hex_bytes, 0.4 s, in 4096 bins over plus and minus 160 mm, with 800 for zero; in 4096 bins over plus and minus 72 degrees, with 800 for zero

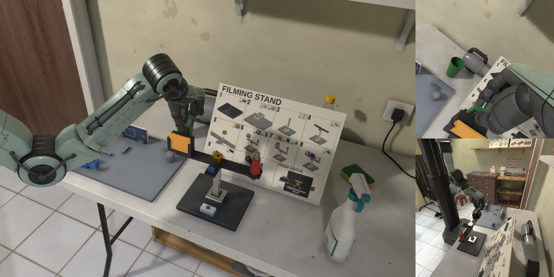R -57 598 831, 2 100 3, 41 -4 91, 7, tips 20 43 149, 31 69 150, 9 68 150, -13 51 68. Camera 862, 1 62 79, 100 -2 0

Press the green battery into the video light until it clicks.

8027F7865800800800FFF800800800800800800800800800800800800
